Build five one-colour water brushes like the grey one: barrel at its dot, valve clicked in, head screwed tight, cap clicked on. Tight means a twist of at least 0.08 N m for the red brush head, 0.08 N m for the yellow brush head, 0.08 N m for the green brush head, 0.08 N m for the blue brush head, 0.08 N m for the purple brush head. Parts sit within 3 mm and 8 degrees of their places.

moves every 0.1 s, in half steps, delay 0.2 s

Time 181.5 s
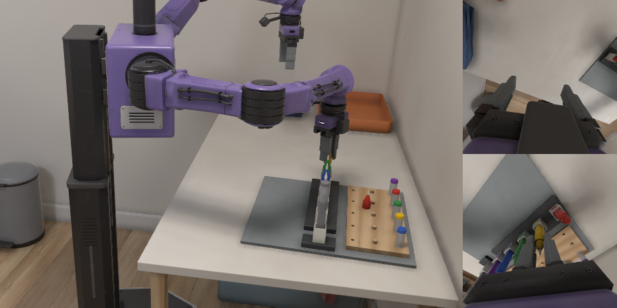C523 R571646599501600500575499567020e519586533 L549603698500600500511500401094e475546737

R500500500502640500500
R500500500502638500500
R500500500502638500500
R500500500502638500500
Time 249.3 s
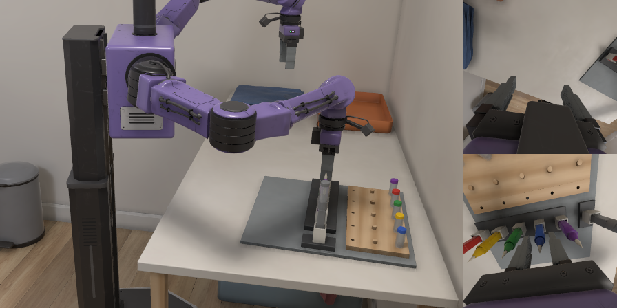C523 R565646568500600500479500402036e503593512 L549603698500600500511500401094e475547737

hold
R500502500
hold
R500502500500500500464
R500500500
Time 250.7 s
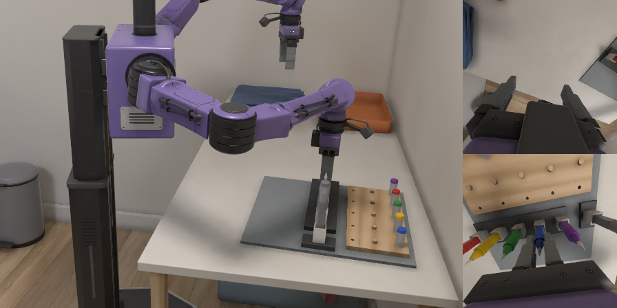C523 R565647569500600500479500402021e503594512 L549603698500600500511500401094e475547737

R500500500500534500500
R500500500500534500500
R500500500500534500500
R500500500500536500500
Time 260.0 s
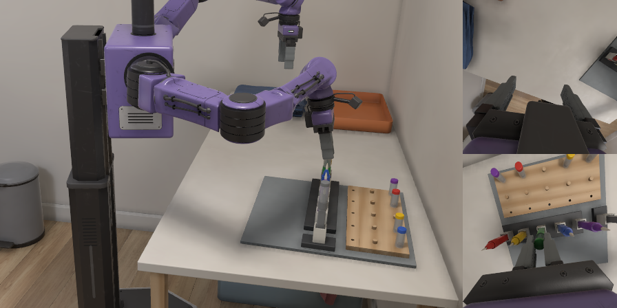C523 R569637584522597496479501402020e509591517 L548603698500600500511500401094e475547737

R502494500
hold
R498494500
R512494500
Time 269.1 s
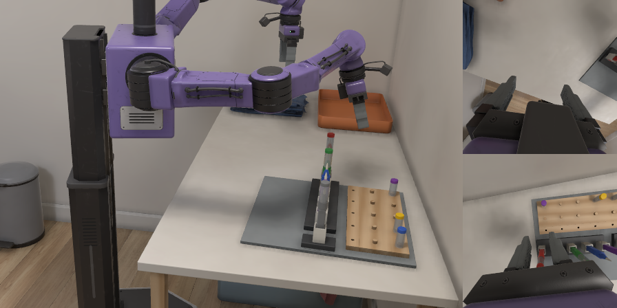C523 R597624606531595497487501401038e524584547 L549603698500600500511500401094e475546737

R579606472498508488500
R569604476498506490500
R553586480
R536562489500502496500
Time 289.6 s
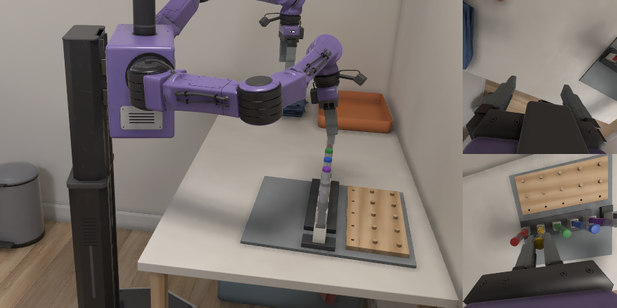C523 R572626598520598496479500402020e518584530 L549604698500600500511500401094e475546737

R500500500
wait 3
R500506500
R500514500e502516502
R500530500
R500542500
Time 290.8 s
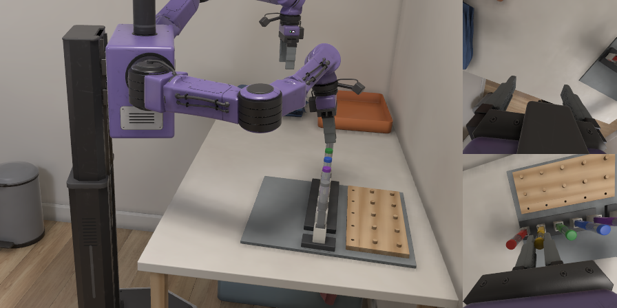C523 R572633599520598496479500402020e518589530 L549604698500600500511500401094e475546737

R500524500
R500528500
hold
hold
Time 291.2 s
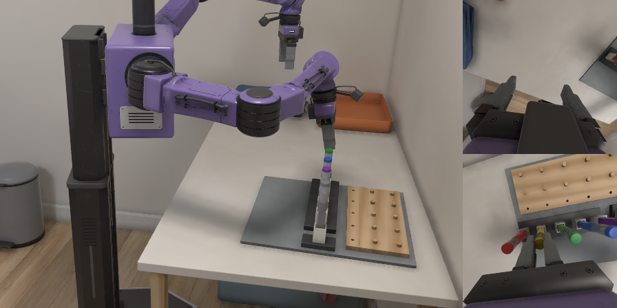C523 R572637599521598496479501402020e518591529 L548603698500600500511500401094e475546737

R502526498
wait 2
R500514500498500502500
R500504500498500500515
R502500500
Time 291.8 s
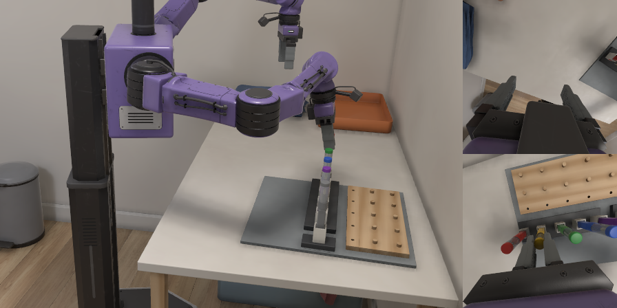C523 R572637599522598496479501402020e518591529 L548603698500600500511500401094e475547737

hold
hold
R494494500
R488486502
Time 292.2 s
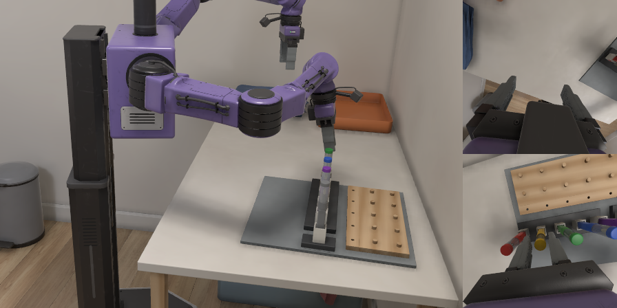C523 R572637599522598495479500402035e518591529 L549604698500600500511500401094e475547737

R480474505
R460452509
R440434514500500500540
R422424516500500500540
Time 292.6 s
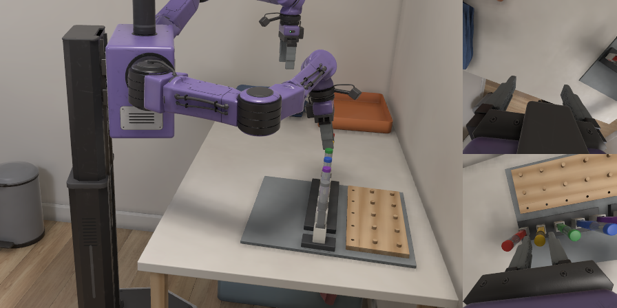C523 R571635599522598496479500402035e517590529 L549603698500600500511500401094e474546737

R418428516500500500540
R430446514500500500519
R450464509
R472484505
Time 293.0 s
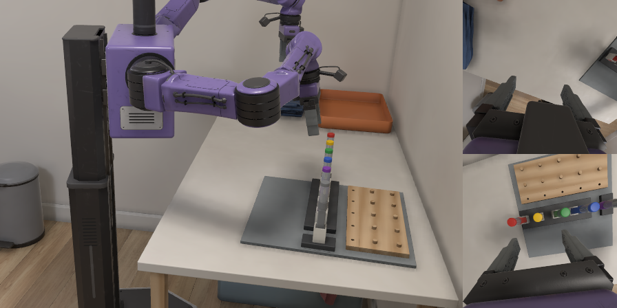C523 R559623602522597496479500402085e516584527 L549603698500600500511500401094e475546737

hold
hold
R500500500
hold
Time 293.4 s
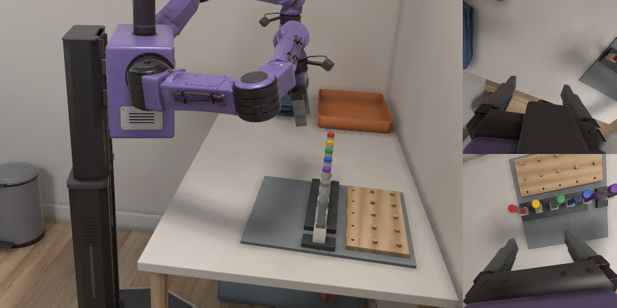C523 R552619603522597496480500402094e516581527 L549603698500600500511500401094e475546737

hold
hold
hold
hold
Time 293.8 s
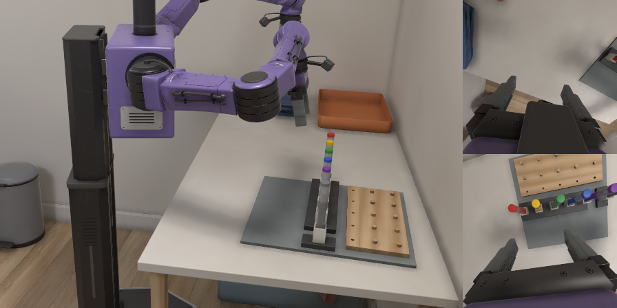C523 R553619603522597496480500402094e516581527 L549603698500600500511500401094e475546737

hold
hold
hold
hold
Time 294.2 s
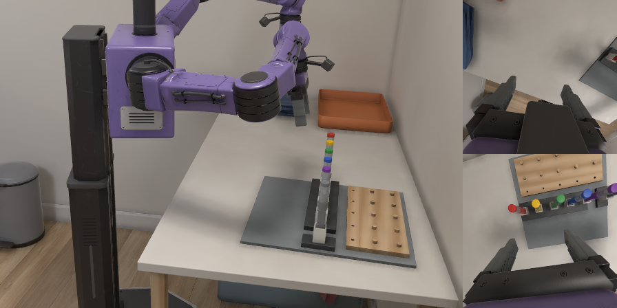C523 R553619603522597496480500402094e516581527 L549603698500600500511500401094e475546737

done
